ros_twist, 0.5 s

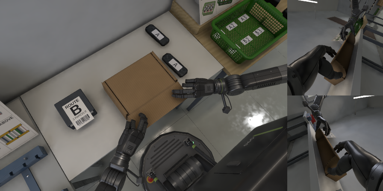R 327 -105 63, 65 50 -57, 5 73 69, 69, tips 15 5 124, 24 90 125, 6 88 125, -9 41 66, -21 39 59. L 331 122 64, 63 -52 -57, -2 73 -69, 68, tips 15 -6 125, 24 -89 125, 6 -88 126, -10 -41 66, -22 -39 59. Base. Camera 212 226 812, 24 -25 -94, -62 -79 5

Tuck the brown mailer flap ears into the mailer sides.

right_twist: {linear: {x: 0.008, y: 0.001, z: -0.027}, angular: {x: 0.00, y: 0.00, z: 0.00}}
right_gripper: {position: 0.068}
right_thumb: {thumb_x: 0.000, thumb_y: 0.000, thumb_z: 0.000}
right_index: {index_x: 0.000, index_y: -0.004, index_z: 0.000}
right_middle: {middle_x: 0.000, middle_y: 0.000, middle_z: 0.000}
right_ring: {ring_x: 0.000, ring_y: 0.000, ring_z: 0.000}
right_little: {little_x: 0.000, little_y: 0.000, little_z: 0.000}
left_twist: {linear: {x: 0.009, y: -0.001, z: -0.027}, angular: {x: 0.00, y: 0.00, z: 0.00}}
left_gripper: {position: 0.068}
left_thumb: {thumb_x: 0.000, thumb_y: 0.000, thumb_z: 0.000}
left_index: {index_x: 0.000, index_y: 0.000, index_z: 0.000}
left_middle: {middle_x: 0.000, middle_y: 0.000, middle_z: 0.000}
left_ring: {ring_x: 0.000, ring_y: 0.000, ring_z: 0.000}
left_little: {little_x: 0.000, little_y: 0.000, little_z: 0.000}
cmd_vel: {linear: {x: 0.000, y: 0.000}, angular: {z: 0.000}}
